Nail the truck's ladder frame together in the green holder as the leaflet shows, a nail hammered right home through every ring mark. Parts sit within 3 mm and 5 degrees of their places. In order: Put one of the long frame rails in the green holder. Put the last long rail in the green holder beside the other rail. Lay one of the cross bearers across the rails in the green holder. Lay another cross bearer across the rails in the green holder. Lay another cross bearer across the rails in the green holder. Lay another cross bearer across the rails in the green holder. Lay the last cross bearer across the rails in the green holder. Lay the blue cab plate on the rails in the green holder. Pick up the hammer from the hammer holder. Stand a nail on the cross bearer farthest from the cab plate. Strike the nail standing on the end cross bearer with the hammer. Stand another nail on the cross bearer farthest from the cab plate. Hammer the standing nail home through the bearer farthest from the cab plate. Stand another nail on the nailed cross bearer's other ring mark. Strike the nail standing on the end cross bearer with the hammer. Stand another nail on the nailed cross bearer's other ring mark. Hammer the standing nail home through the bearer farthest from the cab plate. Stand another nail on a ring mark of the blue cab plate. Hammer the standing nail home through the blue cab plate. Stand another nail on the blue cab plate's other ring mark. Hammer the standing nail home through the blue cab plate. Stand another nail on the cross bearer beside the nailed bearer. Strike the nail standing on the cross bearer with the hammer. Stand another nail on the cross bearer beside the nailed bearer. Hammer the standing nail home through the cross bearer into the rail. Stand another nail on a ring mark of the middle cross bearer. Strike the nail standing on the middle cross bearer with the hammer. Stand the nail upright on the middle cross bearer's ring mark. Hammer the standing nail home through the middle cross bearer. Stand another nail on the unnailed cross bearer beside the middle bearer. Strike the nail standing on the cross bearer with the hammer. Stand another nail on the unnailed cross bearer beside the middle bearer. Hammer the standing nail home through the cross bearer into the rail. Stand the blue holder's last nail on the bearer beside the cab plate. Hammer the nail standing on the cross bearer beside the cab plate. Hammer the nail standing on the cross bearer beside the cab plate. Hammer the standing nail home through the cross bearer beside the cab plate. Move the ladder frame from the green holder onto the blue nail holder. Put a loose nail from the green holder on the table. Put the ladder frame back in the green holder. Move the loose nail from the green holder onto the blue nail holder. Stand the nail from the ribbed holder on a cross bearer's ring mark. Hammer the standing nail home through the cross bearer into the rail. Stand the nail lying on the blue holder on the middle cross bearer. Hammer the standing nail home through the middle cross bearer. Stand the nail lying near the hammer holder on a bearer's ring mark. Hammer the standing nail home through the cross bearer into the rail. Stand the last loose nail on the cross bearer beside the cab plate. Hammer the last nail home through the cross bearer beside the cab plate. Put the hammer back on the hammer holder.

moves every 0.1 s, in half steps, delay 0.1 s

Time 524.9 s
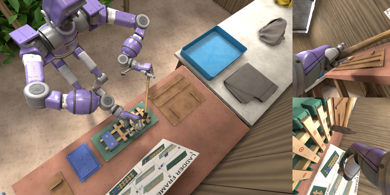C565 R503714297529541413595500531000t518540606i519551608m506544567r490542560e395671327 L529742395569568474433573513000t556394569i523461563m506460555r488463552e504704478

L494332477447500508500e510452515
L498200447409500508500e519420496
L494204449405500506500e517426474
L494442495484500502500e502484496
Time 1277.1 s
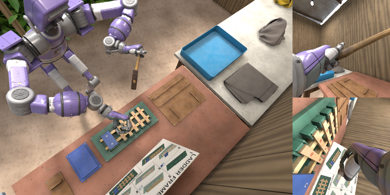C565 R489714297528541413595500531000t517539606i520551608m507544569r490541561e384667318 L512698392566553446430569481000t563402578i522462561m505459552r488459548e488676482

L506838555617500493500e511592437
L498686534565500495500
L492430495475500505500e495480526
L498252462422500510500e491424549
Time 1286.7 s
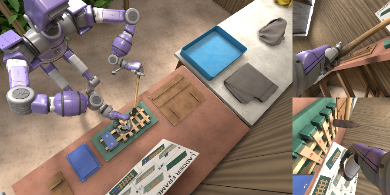C565 R490714297528541413595500531000t517539606i519551608m507544569r490541561e384667318 L512742399568567472433573513000t554394568i523461563m506461555r489464552e489689475

L498254464424498510500e494424556
L498172443396500509500e492406533
L493304469437500503500t498500501e496448514
L498572516526500497500t500501501e500520498
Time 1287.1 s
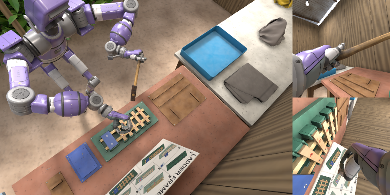C565 R490714297528541413595500531000t517539606i519551608m507544569r490541561e384667318 L511691391565546440429565473000t563402577i522462561m505459552r488459548e488675482

L507778547595500492500t502503503e507572475
L508836557618500491500e509594433
L498680534565502495500
L492428495479500506500e497476530
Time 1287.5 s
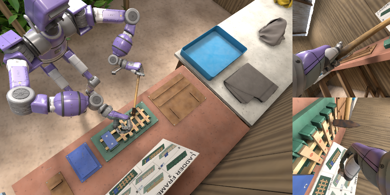C565 R490714297528541413595500531000t517539606i519551608m507544569r490541561e384667318 L512742399568567472433573513000t556394568i523461563m506461555r488464552e489689475

L498254464424498510500e492426553
L498180445399498507500e495410532
L493308469437500503500t497499501
L498584518530500497500t500501501e500522498
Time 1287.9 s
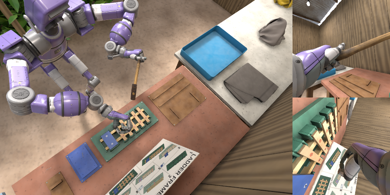C565 R490714297528541413595500531000t517539606i519551608m507544569r490541561e384667318 L511692391565546440429565473000t563402577i522462561m505459552r488459548e488675482

L507776547597500493500e507570475
L508840559620500491500e509594435
L499678532563502495500t501501501
L492436495479500506500e497478526
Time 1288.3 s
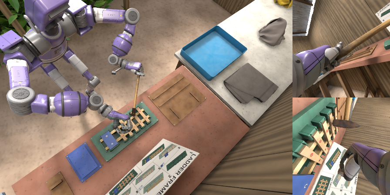C565 R490714297528541413595500531000t517539606i519551608m507544569r490541561e384667318 L512742400568567472433573513000t555394568i523461563m506461555r488464552e489689474

L498254464424498510500e492424551
L498172443397500507500e492410533
L493300469435502503500t497500501
L498582518530500499500t500501501e500518498
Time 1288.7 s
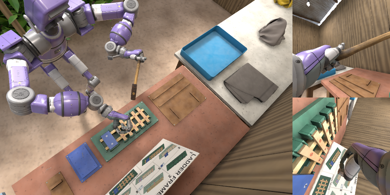C565 R490714297528541413595500531000t517539606i519551608m507544569r490541561e384667318 L511692390565546440429565473000t563402577i522462561m505459552r488459548e488675482

L507776547597498495500t502502503e507570473
L508838557620500491500e509594433
L498686534567502495500t501501501
L494430495477500504500e497478528
